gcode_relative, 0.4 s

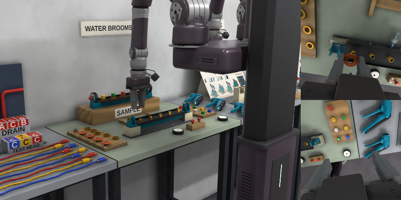R 376 -357 1076, 0 0 -100, 0 -100 0, 94. L 391 123 925, 1 1 -100, 0 -100 -1, 32. Base. Camera -739 1107 1298, 71 -66 -23, -68 -73 0

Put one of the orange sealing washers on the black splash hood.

T1 G91 G1 X0.6 Y0.3 Z-0.1
T2 G91 G1 X-5.4 Y-6.1 Z-31.8 A-0.3 B-0.1 C-0.1 S0.0
